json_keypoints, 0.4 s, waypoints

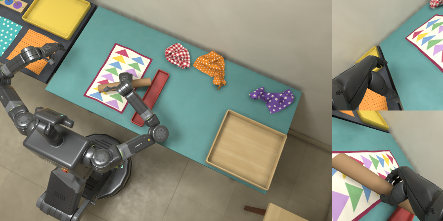R 519 -86 105, 0 0 -100, 83 56 0, 42, tips 15 18 124, 21 75 126, 4 75 125, -13 74 121, -28 71 109. L 474 315 195, 0 0 -100, -100 0 0, 96, tips 15 12 123, 21 -106 124, 4 -106 125, -13 -107 122, -28 -104 102. Base. Camera 71 -559 1626, 25 11 -96, 43 -90 1
{"right": {"points": [518.6, -85.7, 224.7, 492.8, -103.2, 104.7, 544.3, -68.2, 104.7], "thumb": [15.1, 17.5, 124.4], "index": [20.5, 74.6, 126.0], "middle": [4.0, 75.0, 125.3], "ring": [-12.5, 74.2, 121.3], "little": [-27.9, 70.6, 109.5]}, "left": {"points": [473.9, 315.5, 314.7, 415.6, 315.3, 194.8, 531.6, 315.3, 194.6], "thumb": [15.1, 12.0, 123.1], "index": [21.1, -105.7, 124.2], "middle": [4.0, -106.2, 125.3], "ring": [-12.5, -106.9, 121.5], "little": [-28.1, -104.4, 102.2]}, "base": [0.0, 0.0, 0.000]}

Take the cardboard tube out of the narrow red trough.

{"right": {"points": [511.2, -19.0, 211.5, 487.7, -22.7, 91.5, 534.7, -16.5, 91.4], "thumb": [15.3, 30.3, 122.2], "index": [20.7, 66.7, 124.3], "middle": [4.1, 71.6, 124.6], "ring": [-12.5, 73.2, 121.4], "little": [-27.8, 70.8, 109.5]}, "left": {"points": [474.0, 315.7, 314.6, 415.7, 315.6, 194.7, 531.7, 315.6, 194.5]}, "base": [0.1, 0.1, 0.000]}
